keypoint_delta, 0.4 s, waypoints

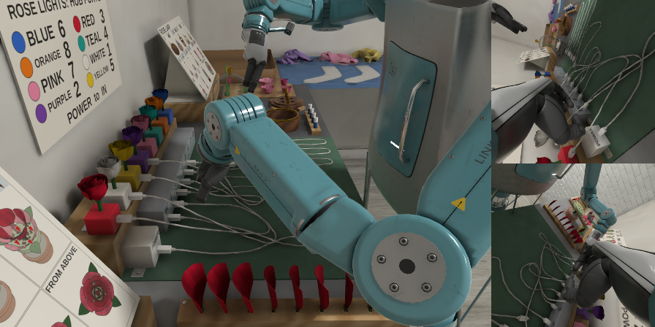R 2 254 828, -24 97 1, -1 1 -100, 9, tips 18 30 106, 18 64 108, 6 44 74. L -95 365 558, -47 88 -3, -1 -4 -100, 9, tips 18 -30 106, 18 -64 108, 6 -44 74. Base. Camera 512, -1 48 88, 100 3 0

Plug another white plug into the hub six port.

R500500500500500505500500496t500500500i499500500m500500500 L531492501503501513503499504t500500500i500500500m500500500
